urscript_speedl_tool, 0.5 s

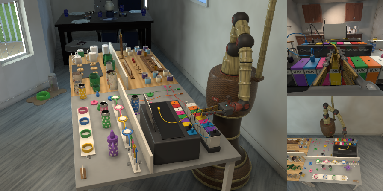R 373 942 1544, -97 4 -25, -25 -1 97, 11. Base. Camera 1102, -1 47 89, 100 1 0

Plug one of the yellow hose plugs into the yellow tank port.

speedl(in_tool([-0.020, 0.000, 0.001, 0.00, -0.02, 0.00]), a=5)
rq_move(254)
set_base([0.000, 0.000, 0.000])
